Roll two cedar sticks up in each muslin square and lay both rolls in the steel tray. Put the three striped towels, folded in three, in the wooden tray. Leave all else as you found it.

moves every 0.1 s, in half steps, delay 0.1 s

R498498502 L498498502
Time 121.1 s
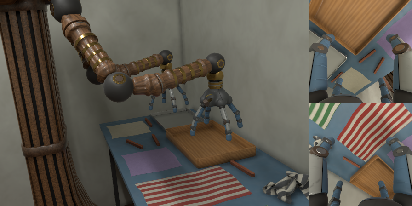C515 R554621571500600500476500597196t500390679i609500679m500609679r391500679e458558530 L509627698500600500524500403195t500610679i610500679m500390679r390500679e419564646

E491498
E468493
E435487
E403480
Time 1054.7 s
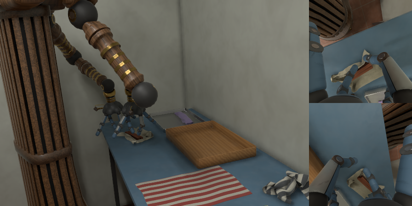C515 R458654672499600500438499578030t500475679i646500658m500525678r356500660e478579570 L425665727508599506435501576030t500525679i645500659m500475679r355500658e354556794

R487508523500530497500 L497496500500498500500
R488506521500530497500 L497498500500498500500
R488506521500530500500 L497498500500498500500
R488508521500530500500 L497496497500498500500
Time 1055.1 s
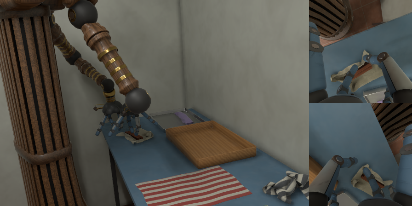C515 R456656677499600500458500591030t500475679i646500658m500525678r356500660e470586574 L424665728508599506433501575030t500525679i645500659m500475679r355500658e354556794

R487508523500530500500e460528522 L497496497500498500500
R487506523501530498500e457528522 L497498500500498500500
R488506521501530498500e462524521 L497498500500498500500
R488506521500528500500 L497496500498498499500
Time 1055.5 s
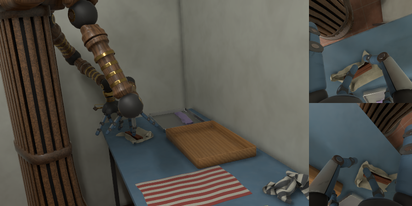C515 R453658683500600500484500599030t500475679i646500658m500525678r356500660e461592578 L424664728508599506432501573030t500525679i645500659m500475679r355500658e353556794

R488508521500528500500e483514525 L496496499500496500500
R488508521500528500500e497508526
R489506517500524500500e494506521 L498498499
R491502511501516498500
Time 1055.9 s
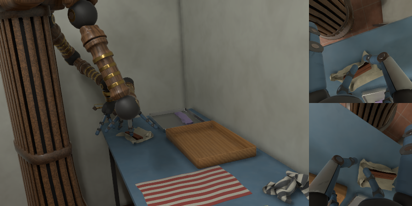C515 R451660687499600500502500600030t500475679i646500658m500525678r356500660e459594584 L424664728508599506431501572030t500525679i645500659m500475679r355500658e352556794

R497500503501508498500
R498500499
hold
hold
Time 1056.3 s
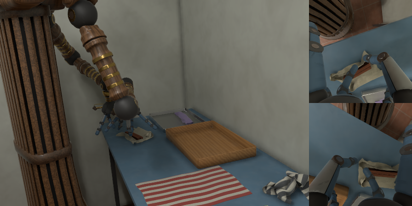C515 R450660688500600500505500600030t500475679i646500658m500525678r356500660e458594584 L424664728508599506431501572030t500525679i645500659m500475679r355500658e352556794

hold
L498498499
hold
R500500497
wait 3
R500504500t500499500m500502501
R502508504
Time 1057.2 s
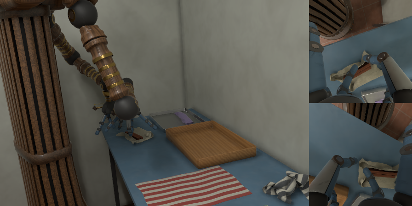C515 R451661688500600500505500600031t500475679i646500658m500525679r356500660e458594584 L424664728508599506431501572030t500525679i645500659m500475679r355500658e352556794

R504514508m500501500
R504518511
R504520511
R505520509
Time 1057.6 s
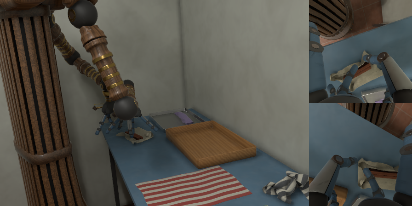C515 R452665690500600500505500600032t500474679i646500658m500526679r356500660e457595586 L424664728508599506431501572030t500525679i645500659m500475679r355500658e352556794

R505522509
R504522508
R502524504e489506507
R500524503
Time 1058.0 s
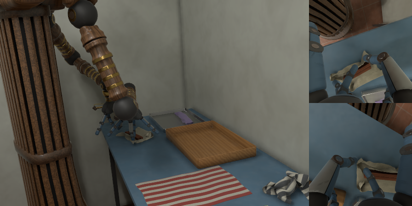C515 R453670692500600500505500600032t500474679i646500658m500526679r356500660e455596588 L424664728508599506431501572030t500525679i645500659m500475679r355500658e352556794

R502524501
R501524498
R500518497
R498512499
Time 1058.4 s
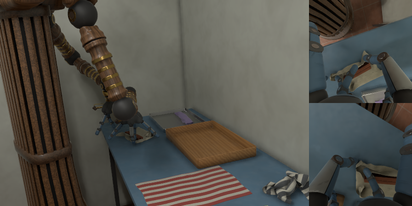C515 R453675693500600500505500600032t500474679i646500658m500526679r356500660e455597589 L424664728508599506431501572030t500525679i645500659m500475679r355500658e352556794

R498506499
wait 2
R500500497
Rt500503500m500498500r498500498
Rt500506500m500496500
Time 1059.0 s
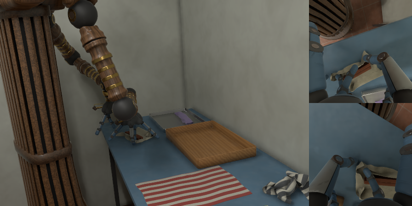C515 R453676693500600500505500600032t500474679i646500658m500526679r356500660e455596589 L423664728508599506431501572030t500525679i645500659m500475679r355500658e352556794

hold
Rt500506499m500495500
Rt500506500m500495500
Rt500505500m500495500
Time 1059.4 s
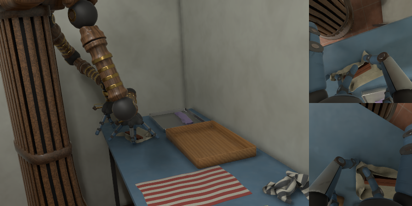C515 R453676693500600500505500600020t500482679i646500658m500521679r357500660e455596589 L424664728508599506431501572030t500525679i645500659m500475679r355500658e352556794

Rt500505500m500495500
Rt500505500m500495500
Rt500505500m500495500
Rt500505500m500494500
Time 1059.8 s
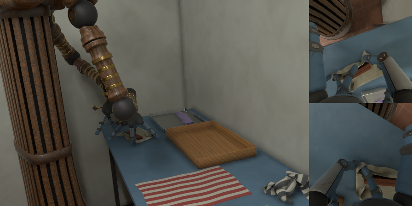C515 R453676693500600500505500600007t500488679i646500658m500515679r357500660e455596589 L424664728508599506431501572030t500525679i645500659m500475679r355500658e352556794

Rt500505500m500494500
Rt500506500m500494500
Rt500507501m500492501
Rm500490499
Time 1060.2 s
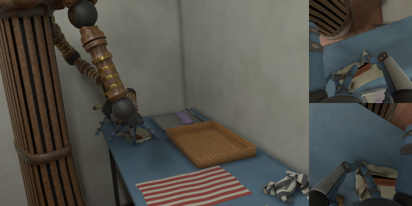C515 R453676693500600500505500600000t500492681i646500658m500512682r357500660e455596589 L424664728508599506431501572030t500525679i645500659m500475679r355500658e352556794

Rt500509496m500487494
Rt500519490i496500503m500475486r501500500
Rt500527485i493500506m500465477r504500503
Rt500529483i492500506m500461474r507500505
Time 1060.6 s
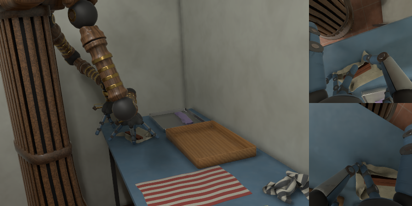C515 R453676693500600500505500600000t500493683i643500660m500511683r360500663e455596589 L424664728508599506431501572030t500525679i645500659m500475679r355500658e352556794

Ri492500506r506500504
Ri492500506r503500502
Ri492500505r501500500
Ri492500505
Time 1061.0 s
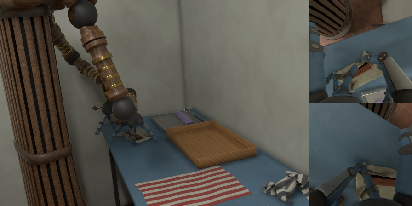C515 R453676693500600500505500600000t500493682i634500667m500511683r373500672e455596589 L424664728508599506431501572030t500525679i645500659m500475679r355500658e352556794

Ri492500505
Ri492500505
Ri491500505r495500497
Ri493500504
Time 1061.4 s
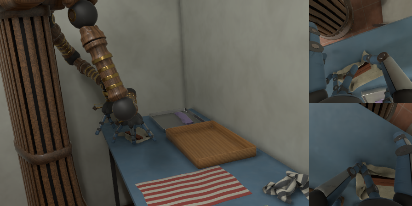C515 R453676693500600500505500600000t500493682i624500673m500511683r376500674e455596589 L424664728508599506431501572030t500525679i645500659m500475679r355500658e352556794

Ri495500502
Ri496500501
Ri497500501
hold
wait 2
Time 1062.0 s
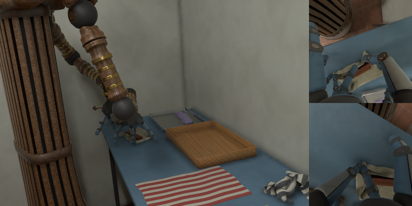C515 R453676693500600500505500600000t500493682i615500677m500511683r371500671e455596589 L424664728508599506431501572030t500525679i645500659m500475679r355500658e352556794

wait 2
R500494500500502500500
R502490501500504500500t500527484m500463475
R503488500500506500500t500526485m500464477
R506484499500506500500m500465477
R506482502500508500500t500525486m500465478
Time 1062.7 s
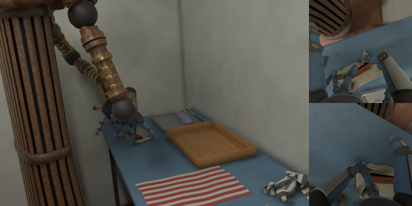C515 R454674693500600500509500600000t500493682i615500677m500511683r371500671e455597589 L424664728508599506431501572030t500525679i645500659m500475679r355500658e352556794

R506484502500508500500m500466478
R507484503500510500500m500466479
R509486505500512500500
R508488506500514500500e480508512
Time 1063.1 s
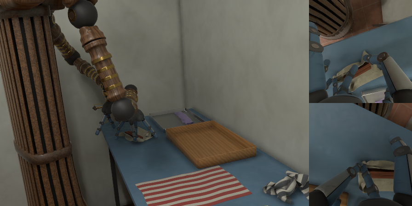C515 R455671694499600500516500599000t500493682i615500677m500511683r371500671e453597590 L424664728508599506431501572030t500525679i645500659m500475679r355500658e352556794

R509490508500514500500e477510512
R512490507498514499500m500467479
R512490507498516499500
R512492507501516498500
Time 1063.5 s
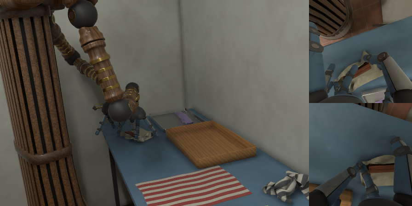C515 R458669696499600500527501596000t500493682i615500677m500510683r371500671e449599593 L423664728508599506431501572030t500525679i645500659m500475679r355500658e352556794

R512492504501514498500
R509492505500512500500t500524486
R507494503500508500500
hold
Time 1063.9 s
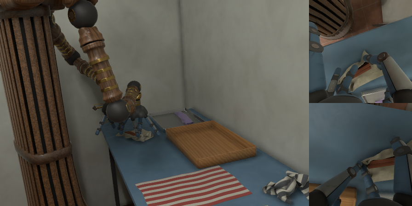C515 R461667698499600500537500593000t500493682i615500677m500510683r371500671e447600595 L424664728508599506431501572030t500525679i645500659m500475679r355500658e352556794

hold
hold
hold
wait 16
R501498498500506500500
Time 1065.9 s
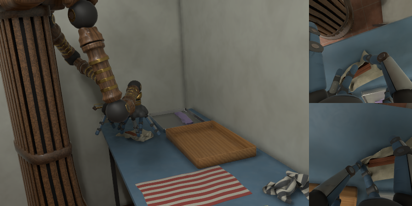C515 R461667698500600500537500593000t500492683i615500677m500510683r371500671e447600595 L423664728508599506431501572030t500525679i645500659m500475679r355500658e352556794

R504498501500512500500
R509496502500518500500
R512496502500524500500
R512498502500526500500
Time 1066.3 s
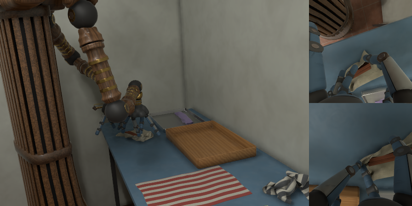C515 R463666699500600500550500587000t500493683i615500677m500510683r371500671e444601596 L423664728508599506431501572030t500525679i645500659m500475679r355500658e352556794

R512498502500524500500e476506514
R510498503501524498500e475506516
R510498503501526498500
R510500503500524500500
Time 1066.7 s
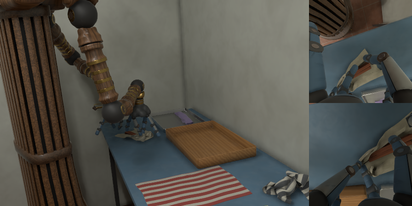C515 R465666700500600500566500575000t500493682i615500677m501510683r371500671e440602599 L423664728508599506431501572030t500525679i645500659m500475679r355500658e352556794

R512502502500524500500
R510502503500524500500
R509502502501524498500
R509504502500526497500
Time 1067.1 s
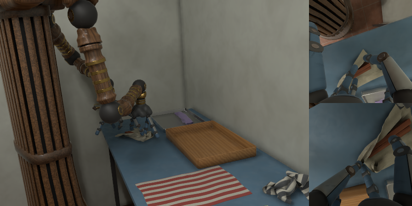C515 R468667701500600500579500562000t500493682i615500677m501510683r371500671e437603601 L423664728508599506431501572030t500525679i645500659m500475679r355500658e352556794

R509504502498526499500e497502513
R507504503500524500500
R507504503502524501500
R509504502500526500500
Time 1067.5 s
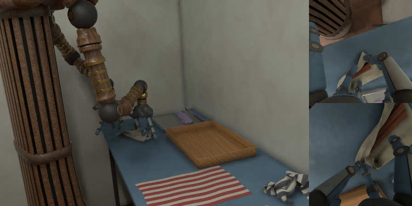C515 R470668702499600500589501545000t500493682i615500677m501510683r371500671e436603604 L424664728508599506431501572030t500525679i645500659m500475679r355500658e352556794

R507504501501524498500
R504504501501524498500
R504504501500524500500
R504504501500524500500
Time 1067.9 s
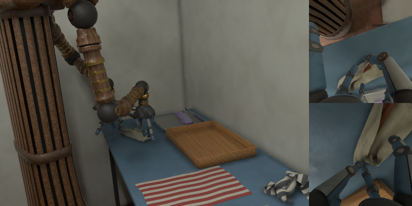C515 R471669703500600500596500529000t500493682i615500677m501510683r371500671e433603606 L423664728508599506431501572030t500525679i645500659m500475679r355500658e352556794

R503504500500524500500
R501504498500520500500
R501502498501514498500
hold
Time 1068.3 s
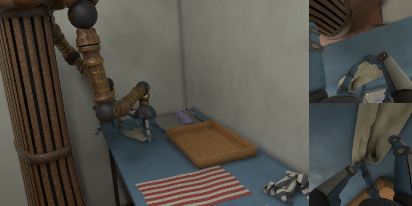C515 R472670703500600500599500512000t500493682i615500677m502510683r371500671e432604607 L423664728508599506431501572030t500525679i645500659m500475679r355500658e352556794

R501498498500502500500
hold
hold
hold
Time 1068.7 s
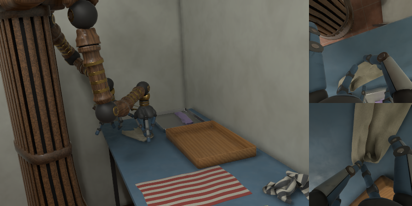C515 R473670703500600500599500510000t500493682i615500677m502510683r371500671e432604607 L423664728508599506431501572030t500525679i645500659m500475679r355500658e352556794

hold
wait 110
R497504497
R495508496
R496510499
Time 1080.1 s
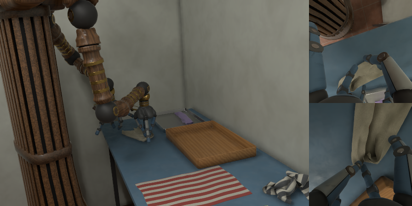C515 R472671703500600500599500510000t500493682i615500677m502510683r371500671e432604607 L423664728508599506431501572030t500525679i645500659m500475679r355500658e352556794

R497510497
R497506497
hold
R500498497
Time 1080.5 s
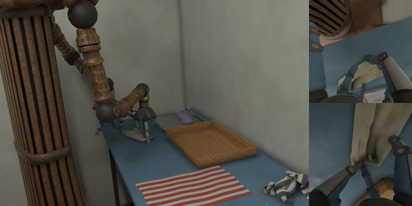C515 R472673704500600500599500510000t500493682i615500677m502510683r371500671e432604607 L423664728508599506431501572030t500525679i645500659m500475679r355500658e352556794

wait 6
Rt500522488i502500499m498469481r499500499
Rt500509494i512500494m498483488r495500496
Rt500493497i520500488m498503495r487500490
Rt500485497i525500484m498515498r485500489
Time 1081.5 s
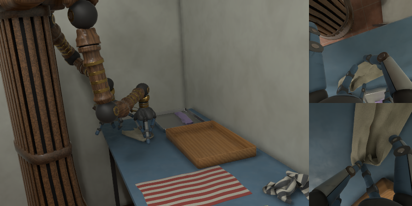C515 R472673704500600500599500510000t500493682i623500674m502511683r372500672e432604607 L423664728508599506431501572030t500525679i645500659m500475679r355500658e352556794

Rt500483499i519500486m498517499
Rt500489499i511500491m500511499
Rt500497500m500502499r495500496
Rt500500499r495500496
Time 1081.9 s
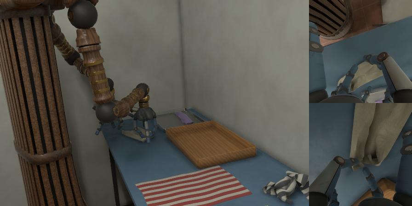C515 R472673704500600500599500510028t500476679i645500658m500524679r358500662e432604607 L423664728508599506431501572030t500525679i645500659m500475679r355500658e352556794

Rt500501500
hold
hold
hold
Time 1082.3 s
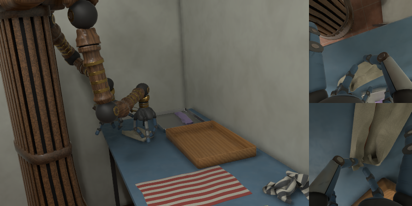C515 R472673704500600500599500510026t500477679i646500657m500523679r354500658e432604607 L423664728508599506431501572030t500525679i645500659m500475679r355500658e352556794

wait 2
R501490496
R502480494
R505470491
R507464488500498500500
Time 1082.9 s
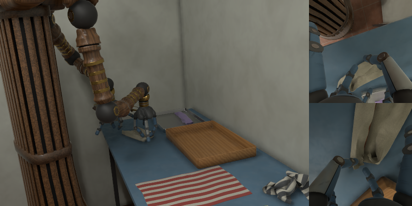C515 R472670703500600500599500510026t500477679i646500657m500523679r354500658e433603606 L423664728508599506431501572030t500525679i645500659m500475679r355500658e352556794

R508470486500488500500
R509480489500476500500
R512488489500472500500
R513490487500470500500
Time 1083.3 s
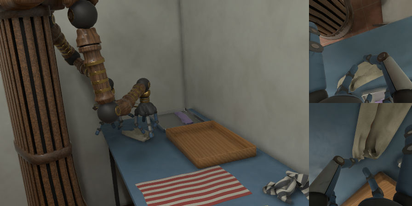C515 R474664701500600500597500523026t500477679i646500657m500523679r354500658e436603604 L423664728508599506431501572030t500525679i645500659m500475679r355500658e352556794

R513492487500470500500
R513492487500470500500e507498498
R513490487500470500500
R514490486500472500500
